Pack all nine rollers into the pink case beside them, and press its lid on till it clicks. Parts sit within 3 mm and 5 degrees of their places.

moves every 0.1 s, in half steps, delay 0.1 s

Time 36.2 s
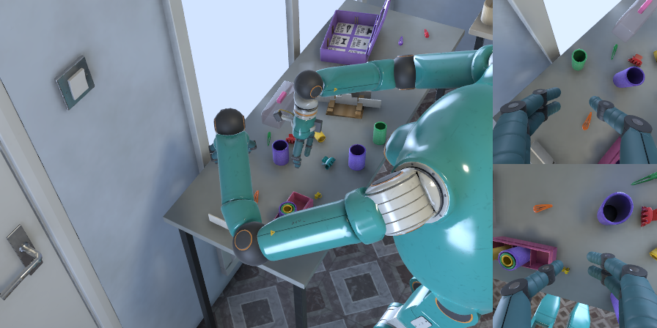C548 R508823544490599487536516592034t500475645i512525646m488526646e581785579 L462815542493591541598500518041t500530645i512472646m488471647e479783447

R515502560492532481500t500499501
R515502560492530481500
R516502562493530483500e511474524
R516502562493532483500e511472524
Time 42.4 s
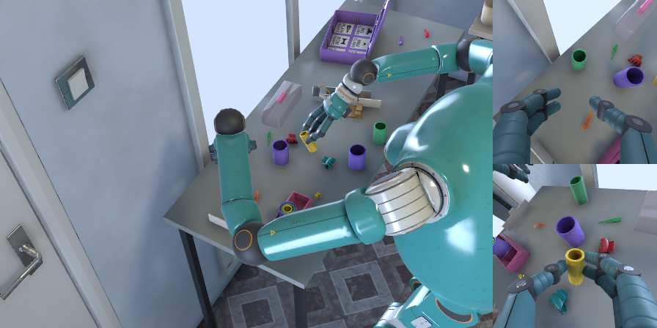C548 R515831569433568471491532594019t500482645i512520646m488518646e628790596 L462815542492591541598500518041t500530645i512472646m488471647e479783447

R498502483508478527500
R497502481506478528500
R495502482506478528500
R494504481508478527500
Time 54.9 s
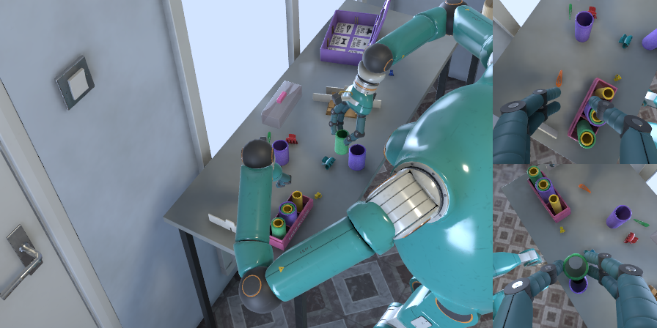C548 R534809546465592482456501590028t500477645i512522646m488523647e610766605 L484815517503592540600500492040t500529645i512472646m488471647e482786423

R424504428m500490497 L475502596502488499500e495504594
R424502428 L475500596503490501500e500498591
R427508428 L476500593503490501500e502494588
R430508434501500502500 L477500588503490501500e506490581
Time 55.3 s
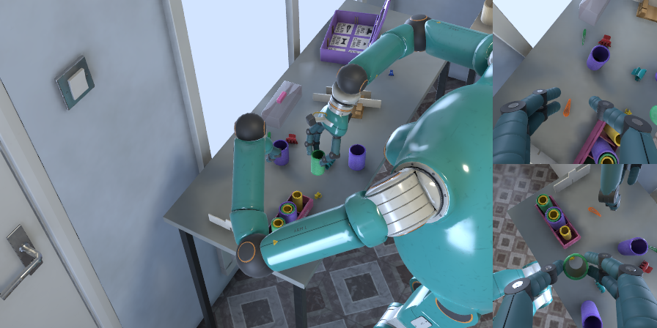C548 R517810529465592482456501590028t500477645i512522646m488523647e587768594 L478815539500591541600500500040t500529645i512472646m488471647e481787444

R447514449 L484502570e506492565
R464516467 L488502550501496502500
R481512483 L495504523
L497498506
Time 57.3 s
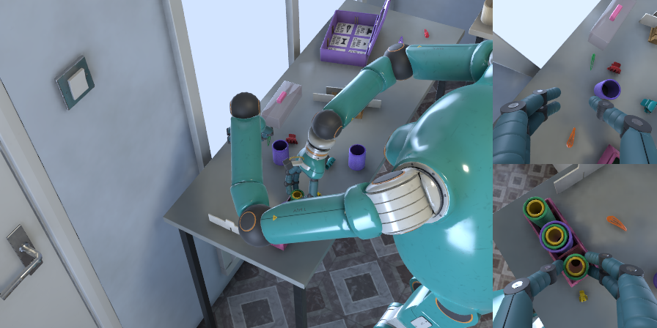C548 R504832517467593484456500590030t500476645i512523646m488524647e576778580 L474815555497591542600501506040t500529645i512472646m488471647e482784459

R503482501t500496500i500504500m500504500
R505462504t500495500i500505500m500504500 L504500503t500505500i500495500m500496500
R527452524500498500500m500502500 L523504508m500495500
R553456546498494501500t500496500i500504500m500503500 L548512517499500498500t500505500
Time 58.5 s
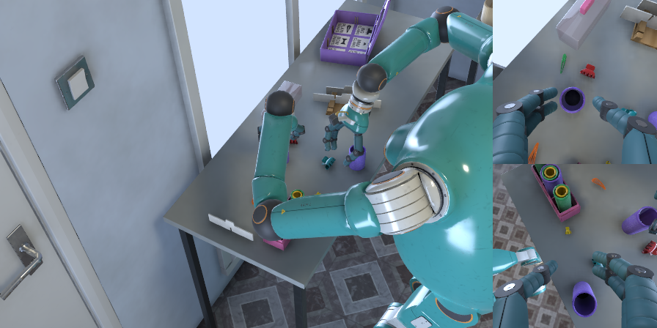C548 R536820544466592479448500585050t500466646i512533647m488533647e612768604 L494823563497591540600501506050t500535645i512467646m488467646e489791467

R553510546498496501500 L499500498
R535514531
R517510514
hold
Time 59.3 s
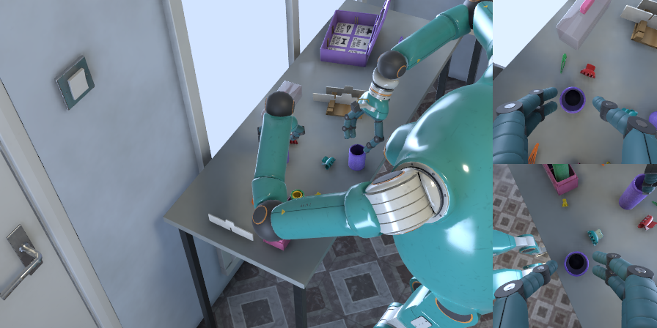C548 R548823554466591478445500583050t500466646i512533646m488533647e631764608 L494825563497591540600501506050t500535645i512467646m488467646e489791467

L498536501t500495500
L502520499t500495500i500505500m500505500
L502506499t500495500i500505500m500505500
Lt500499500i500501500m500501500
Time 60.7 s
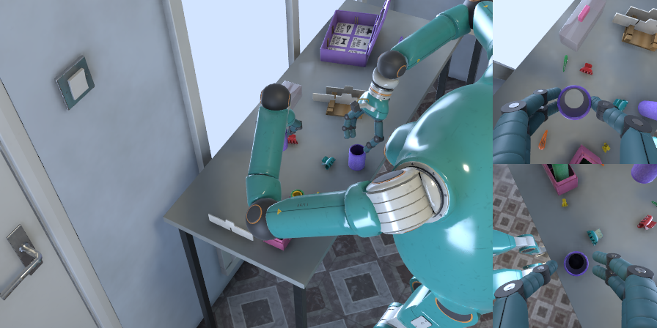C548 R548823554466591478445500583050t500466646i512533646m488533647e630764608 L493812557499591540600500501039t500529645i512473646m488472646e486787465

R500500500 L496482404500510500500
L495494403500510500500
L494502401499510498500
L494506401499510498500e500504400
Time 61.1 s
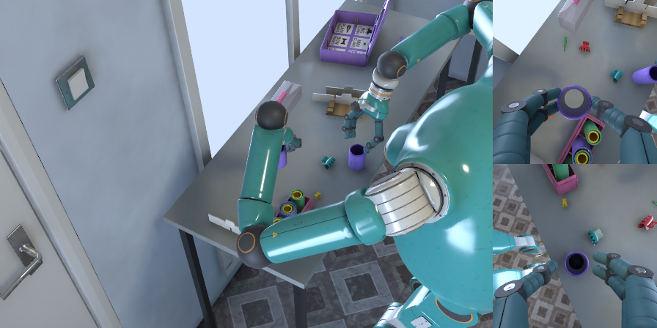C548 R548823554466591478445500583050t500466646i512533646m488533647e631764608 L492809536502591541600501494039t500529645i512473646m488472646e481787447

L494506401500512500500e508500398
L494506401500510500500
L494506401498510501500
L495510403497510499500
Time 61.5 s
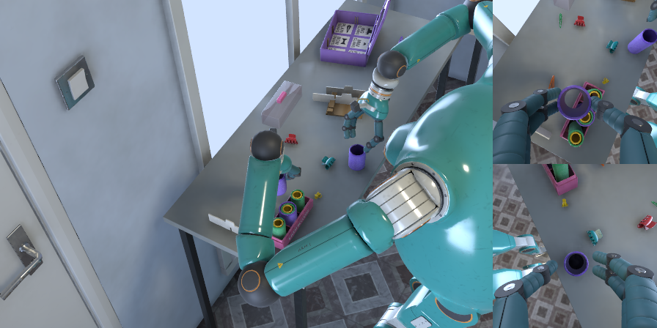C548 R548823554466591478445500583050t500466646i512533646m488533647e631764608 L491810514505591541599501486039t500529645i512473646m488472646e482786424

L494512410499508498500
L497516431500506500500
L498518455
L497512479
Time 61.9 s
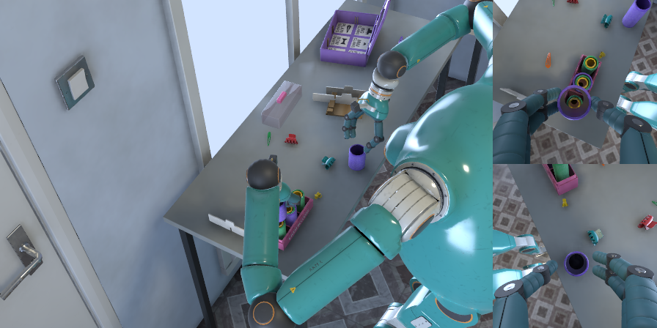C548 R548823554466591478445500583050t500466646i512533646m488533647e631764608 L491813496508591540598500480039t500529645i512473646m488472646e488781402

Le504506495
hold
hold
R498520501 L502510499
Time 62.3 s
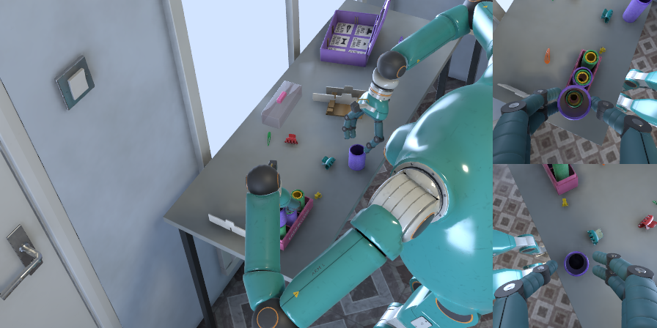C548 R548823554466591478445500583050t500466646i512533647m488533647e630764608 L490814495508592540598500480039t500529645i512473646m488472646e489781399

R498542501t500504500i500496500m500496500 L504526498498500501500
R500546500t500505500i500495500m500495500 L502538499
R500536500t500505500m500495500 L498544501
R500520500t500505500i500495500m500495500 L498554501
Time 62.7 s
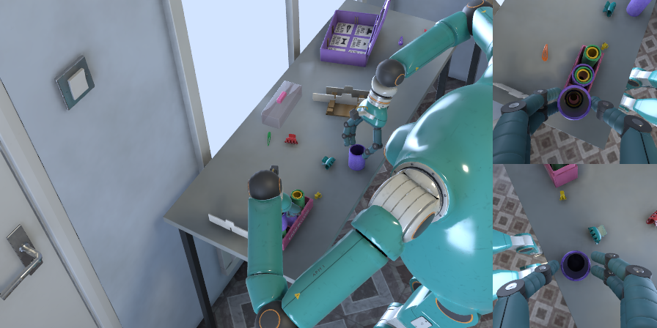C548 R548831555466591478445500583044t500469646i512530647m488530647e631768607 L490820495507592539598501480039t500529645i512473646m488472646e491783399

Rt500501500i500495500m500499500 L500558500
Ri500499500 L500548500
Rt500505498i500498499m500496499 L502534499t500492499i500506499m500506499
Rt500510497i500495498m500493498 L500520500t500497500i500502500m500502500
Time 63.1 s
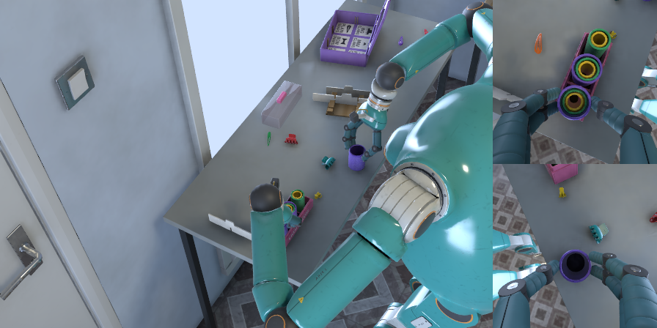C548 R548832554466591478445500583041t500470646i512528647m488529647e631770606 L490831495508592539598500480039t500529645i512473646m488472646e494788398

R500498500t500513497i500492498m500491498 Lt500501500i500499500m500499500
R500478500t500511497 L500508500t500502500i500498500m500498500
R496452497m500491498 L500502500t500503500i500496500m500496500
R482432485 L500476500500496500500t500503500
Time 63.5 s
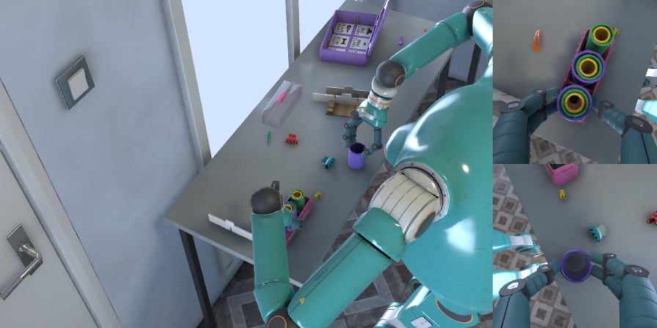C548 R548829555466591478445500583039t500472645i512528646m488529646e631769607 L490833495507592539598500480043t500531645i512471646m488470646e495789398

R464424472 L495452498500492500500i500497500m500497500e493488499
R443440454 L476448490500480500500t500502500i500498500
R427462437 L459456484500468500500i500498500
R421482431 L449470478502462499500t500501500m500499500
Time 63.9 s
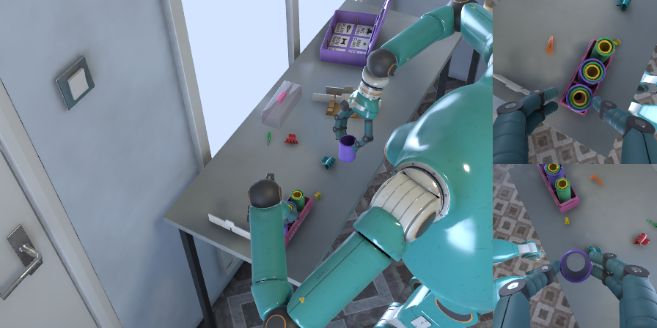C548 R538815547466591477445500583039t500472645i512528646m488529646e619764607 L487824493503592540600501491048t500533645i512468646m488468646e494786397

R419486431 L444476476502460499500
R419490431 L444482476500460500500t500501500
R419492431 L445488478501462502500
R420494432 L445490478501462502500
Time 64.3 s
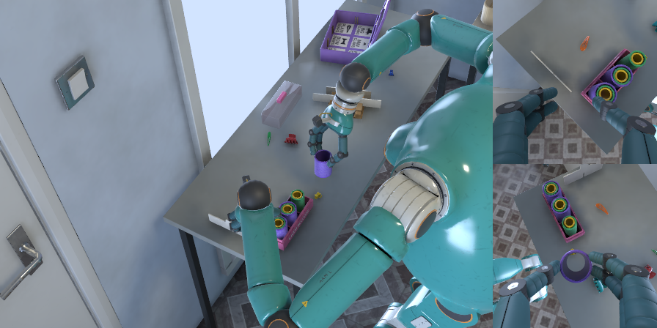C548 R520812531467592477445501583039t500472645i512528646m488529646e595766599 L475819488491591540598500521050t500534645i512467646m488467646e494782394

R426498436 L443488479500462500500
R443506449501500502500 L442488477500462500500e502502499
R461512467 L441488475501462502500
R480508484 L445490478501470502500
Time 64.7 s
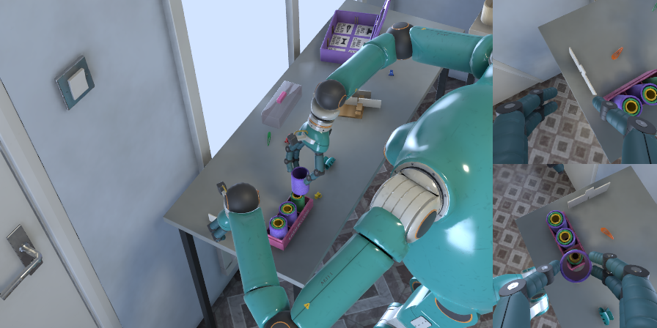C548 R506813518467592478445500583039t500472645i512528646m488529646e577766586 L461816483480591536587500549050t500534645i512467646m488467646e495782392

L454494482500480500500
R500500500 L474496489
L492500498500498500500
L500500500
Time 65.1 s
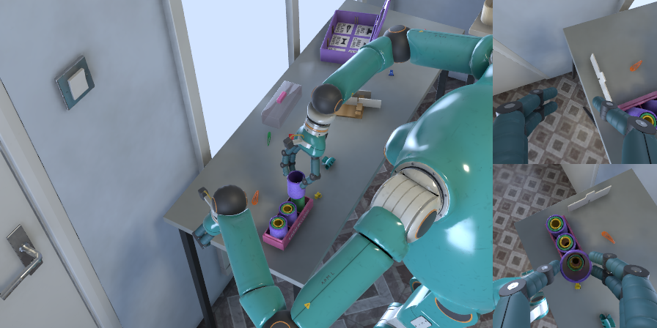C548 R504813517466592478445500583039t500472645i512528646m488529646e575767584 L453815480475591534581500559050t500534645i512467646m488467646e494781392

hold
hold
R500504500503500496500
R502508499506500494500
R502516499504500495500
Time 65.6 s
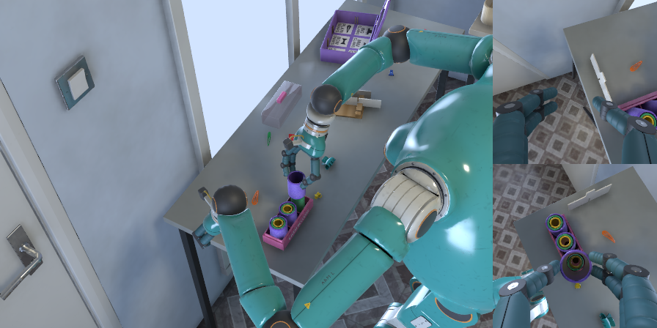C548 R504814517468592479445500583039t500472645i512528646m488529646e575767584 L453815480475591534581500559050t500534645i512467646m488467646e494781392

R500524500
R500536500
R500546500
R500552500
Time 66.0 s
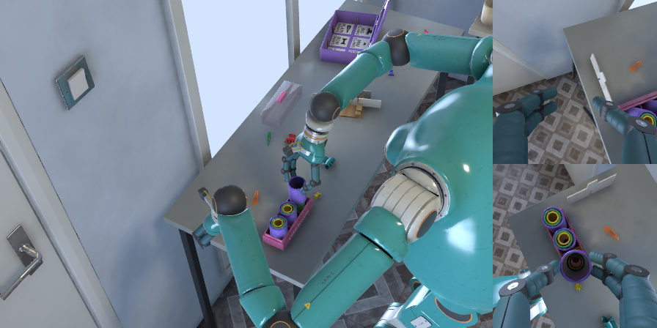C548 R505820517469593480445500583039t500472645i512528646m488529646e574769583 L453815480475591534581500559050t500534645i512467646m488467646e494781392

R500552500
R500540500
R500526500t500508499i500494499m500493499
R500514500t500503500i500498500m500498500
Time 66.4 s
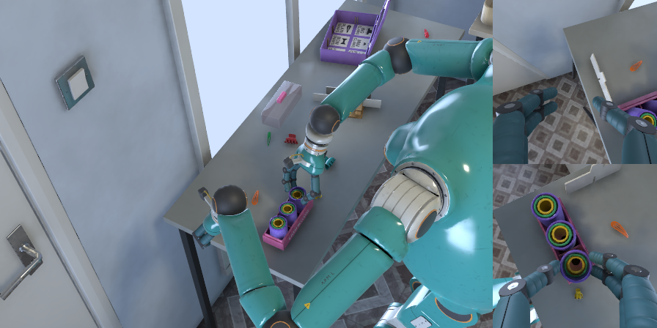C548 R504830517469593480445499583039t500472645i512528646m488529646e576774581 L453815480475591534581500559050t500534645i512467646m488467646e494781392

R500508500t500499500i500501500m500501500
Rt500498500i500502500m500502500
R500500500t500497500i500503500m500503500
R500474500t500496500i500504500m500504500
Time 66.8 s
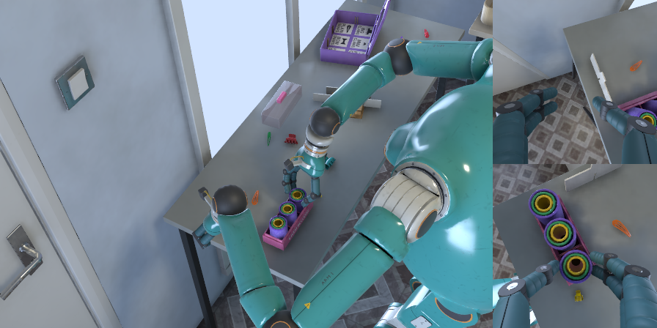C548 R505832517469593480445500583042t500470645i512529646m488530647e576775581 L453815480475591534581500559050t500534645i512467646m488467646e494781392

R503446505i500503500m500503500
R520426523t500497500
R535422540
R539438542i500501500
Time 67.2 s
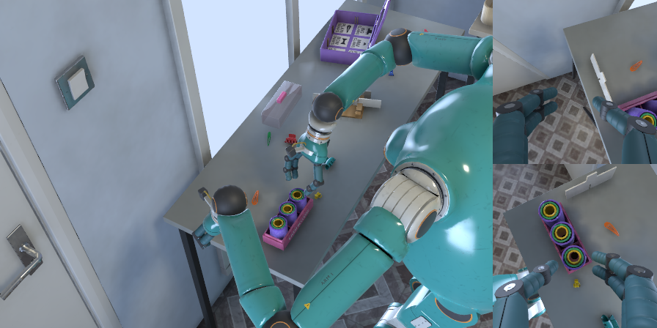C548 R507819520469593480445499583049t500467645i512532646m488533647e577770584 L453815480475591534581500559050t500534645i512467646m488467646e494781392

R532458533t500499500
R517480518
hold
hold
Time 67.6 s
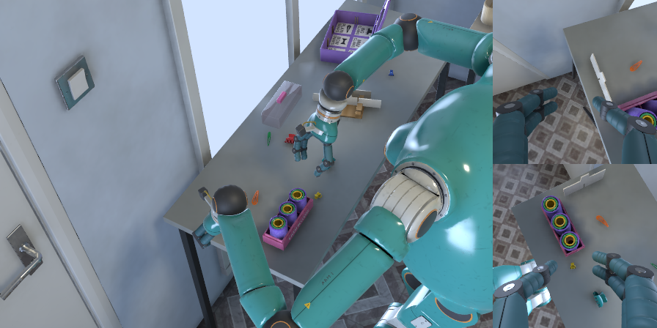C548 R513811526469593480445499583050t500466645i512533646m488533647e583764592 L453815480475591534581500559050t500534645i512467646m488467646e494781392

hold
B500500501
B502496507
R500500500 B505489519
B509482533
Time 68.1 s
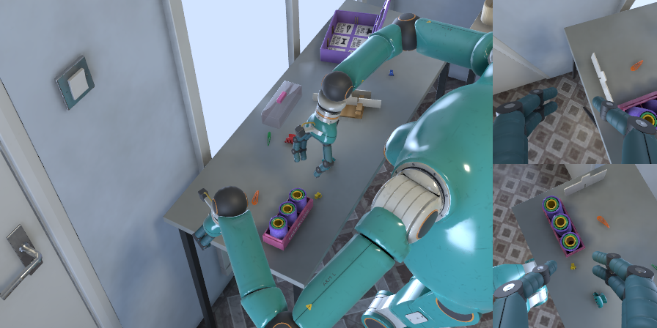C548 R512811526470593480443499582050t500466645i512533646m488533647e582764592 L453815479475591534580500560050t500534645i512467646m488467646e495781392

B512476545
B514471553
B515469557
B515469558
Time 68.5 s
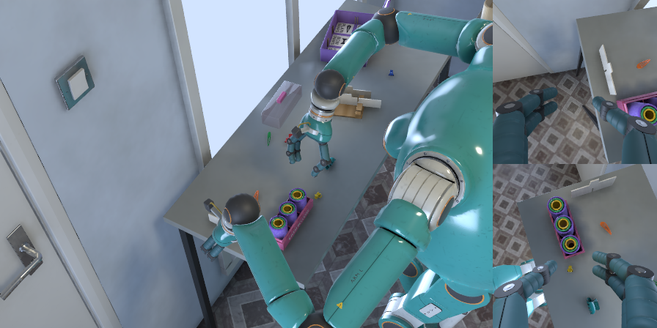C548 R510811526473593476432499574050t500466645i512533646m488533647e570764600 L458815470470591530570500571050t500534645i512467646m488467646e510781390

B514471555
B513475548
B510480537
B507486525
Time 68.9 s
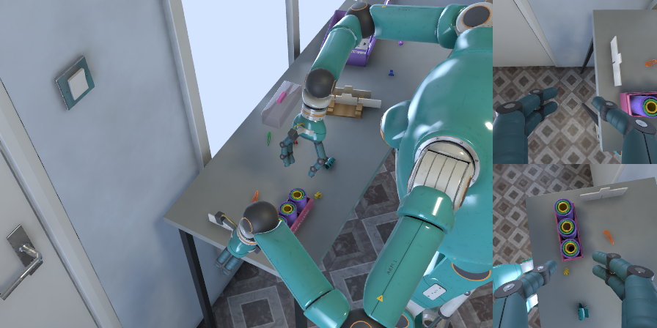C548 R507811525477593471421500562050t500466645i512533646m488533647e554764608 L464815462466591524558500581050t500534645i512467646m488467646e529781391

B503494512
hold
hold
hold
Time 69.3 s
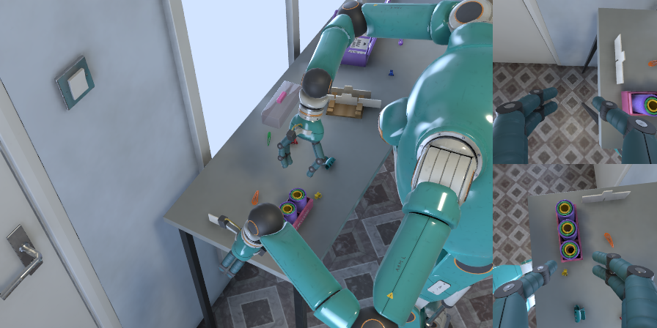C548 R506811524478593471419500559050t500466645i512533646m488533647e549764609 L466815460465591523555500583050t500534645i512467646m488467646e534781392

hold
hold
hold
hold
R497502523502500500500t500507500i500494500m500493500
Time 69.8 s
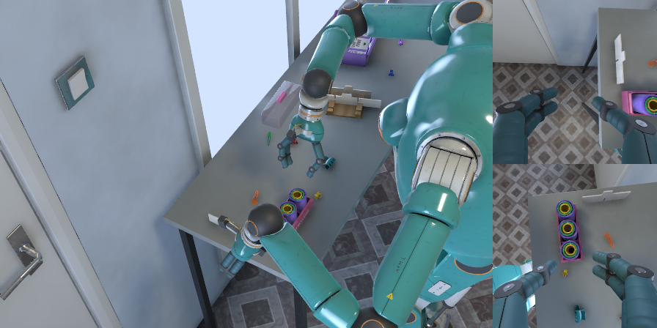C548 R506811524478593471420500559050t500466645i512533646m488533647e549764609 L466815460465591523555500583050t500534645i512467646m488467646e534781392

R495504549504498497500t500503500i500499500m500499500
R494506578505496495500t500504500i500497500m500496500
R490506597507496495500t500503500i500497500m500497500
R489506603509496495500t500505500i500495500m500495500
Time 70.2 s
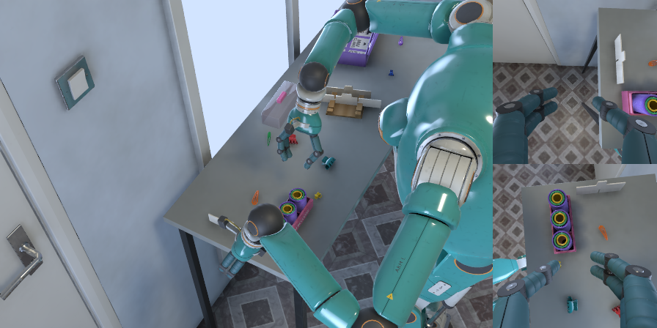C548 R505812534480594473419499558044t500469645i512531646m488531647e553763615 L466815460465591523555500583050t500534645i512467646m488467646e534781392

R490508605509496493500t500505500m500495500
R490508605509496493500t500505500i500496500m500495500
R490508605511494492500i500496500m500496500
R490508605511494492500i500498500
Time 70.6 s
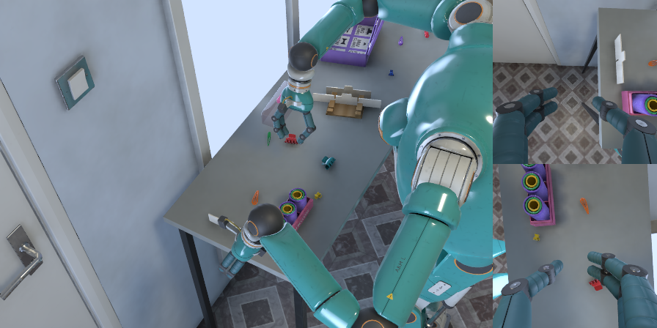C548 R503814557485596478417499556033t500475645i512526646m488525647e561759626 L466815460465591523555500583050t500534645i512467646m488467646e534781392

R490508605511496494500t500507498i500495499m500495499
R488508605511496494500t500502500i500499500m500499500
R489508603511494492500t500499500i500499500
R489508603511494492500t500497501
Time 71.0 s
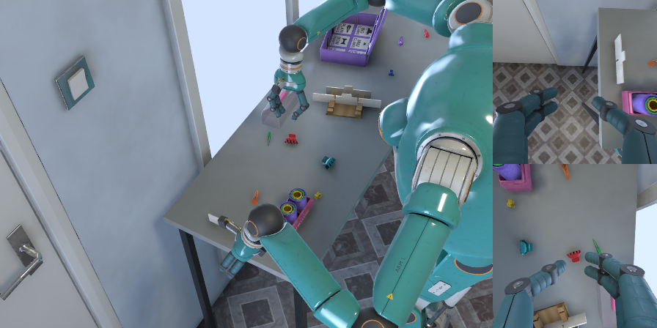C548 R501816581491599486415499552024t500480645i512522646m488521646e568756631 L466815460465591523555500583050t500534645i512467646m488467646e534781392

R489508603509496495500
R489510603509496495500
R490514597509496495500
R491518572
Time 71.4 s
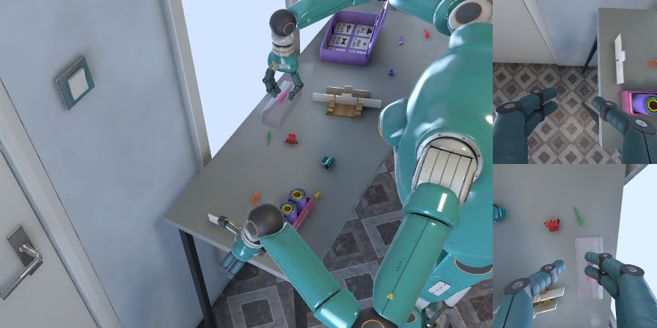C548 R499818604496600492413500549027t500477645i512522646m488522647e571754634 L466815460465591523555500583050t500534645i512467646m488467646e534781392

R495520547504498499500
R498512525
hold
hold
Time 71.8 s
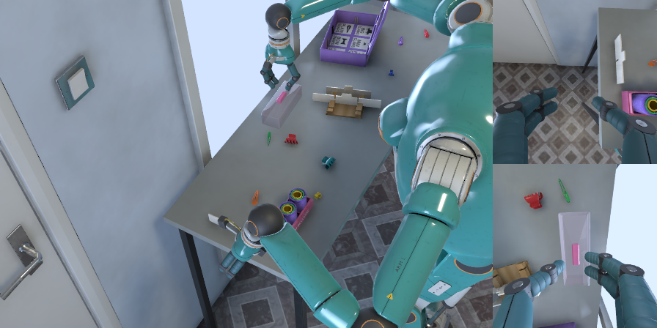C548 R497821616498600495412500547028t500477645i512522646m488522647e571754634 L466815460465591523555500583050t500534645i512467646m488467646e534781392

hold
hold
R497524496
R495548495500502500500t500504500i500497500m500496500
R497552496t500505500i500496500m500495500
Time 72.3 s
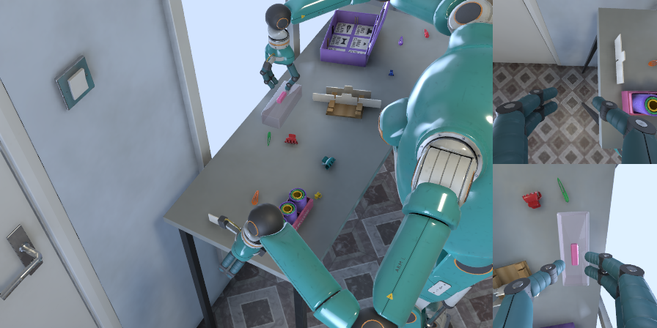C548 R497823615497600495412500547028t500477645i512522646m488522647e571755634 L466815460465591523555500583050t500534645i512467646m488467646e534781392

R498540500t500505500
R500524500t500505500i500496500m500495500
Rt500505500i500496500m500495500
Rt500505500m500495500
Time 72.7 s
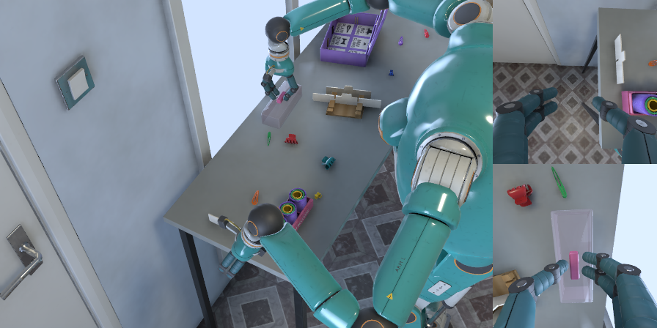C548 R497832615498600495412500548018t500482645i512518646m488517647e570760632 L466815460465591523555500583050t500534645i512467646m488467646e534781392

Rt500505500i500496500m500495500
Rt500500499i500496501m500499500
R500496500t500499500
R500476500t500504499i500499500m500497499
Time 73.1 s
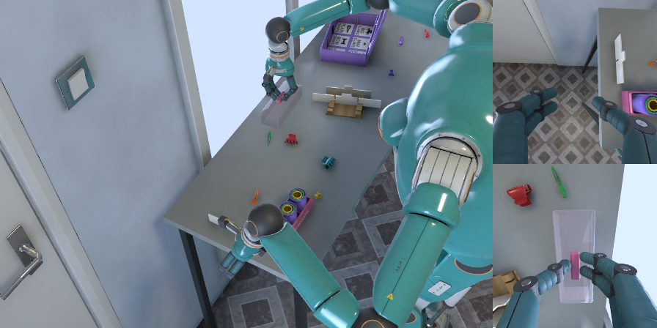C548 R497832615497600495412500548011t500486646i512515647m488514647e570760632 L466815460465591523555500583050t500534645i512467646m488467646e534781392

R499450496t500509497i500498498m500494498
R500430474t500513495i500495497m500491497
R500428445t500512495i500493496m500490496
R500446419500502498500i500492497
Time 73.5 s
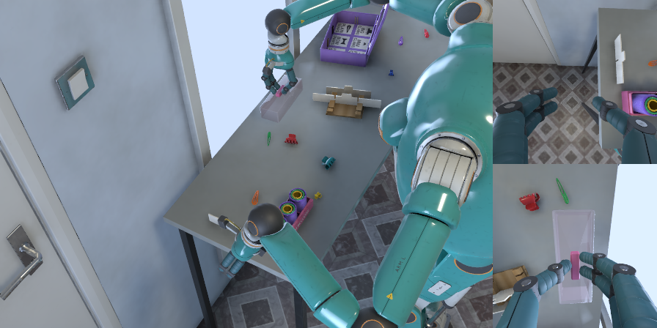C548 R497823613497600495412500548010t500487645i512515646m488514647e570755633 L466815460465591523555500583050t500534645i512467646m488467646e534781392

R501468399
R500484391500502500500
R500490391
R502492391
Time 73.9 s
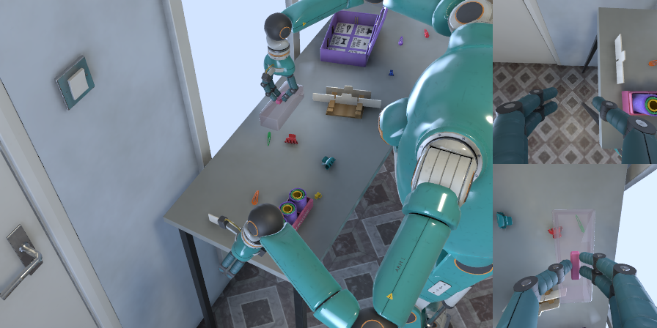C548 R497814592497600495413500549009t500487645i512514646m488513647e564752629 L466815460465591523555500583050t500534645i512467646m488467646e534781392

R499494389500502500500
R499494389
R499492389
R500494391498502500500
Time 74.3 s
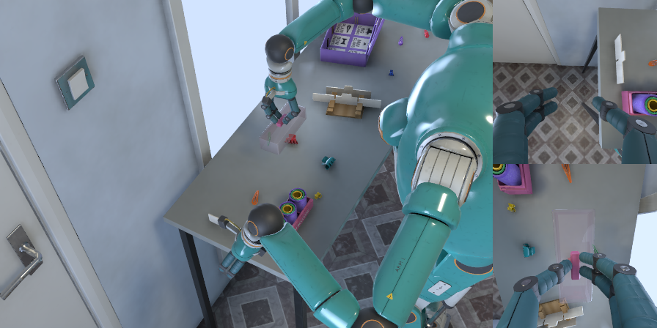C548 R497813567497600496413500550009t500487645i512514646m488513647e554753619 L466815460465591523555500583050t500534645i512467646m488467646e534781392

R500494391
R500494391500502500500
R499492389
R500492391
